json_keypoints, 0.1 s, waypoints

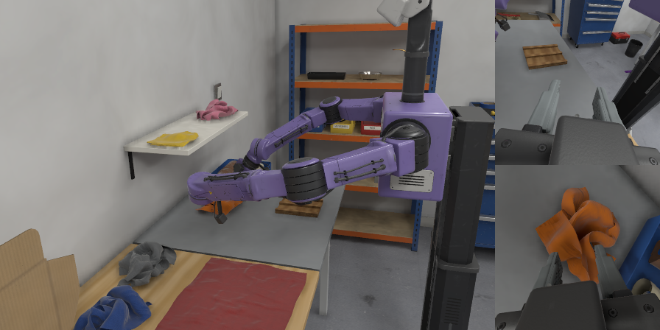R 686 -187 90, 57 9 -82, 65 -66 38, 45. L 496 143 234, -48 -82 -30, -86 51 0, 46. Base. Camera 148 1323 732, 28 -90 -32, -96 -29 -3
{"right": {"points": [617.3, -197.2, 188.2, 664.5, -165.4, 77.6, 706.7, -208.6, 102.4]}, "left": {"points": [553.3, 241.7, 270.3, 467.3, 159.6, 234.0, 523.8, 126.5, 234.0]}, "base": [0.0, 0.0, 0.000]}

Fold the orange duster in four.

{"right": {"points": [625.3, -194.6, 176.7, 672.1, -162.4, 66.0, 714.4, -205.7, 90.7]}, "left": {"points": [552.5, 241.7, 270.8, 467.1, 159.1, 234.0, 523.8, 126.3, 234.2]}, "base": [0.9, 0.0, 0.000]}
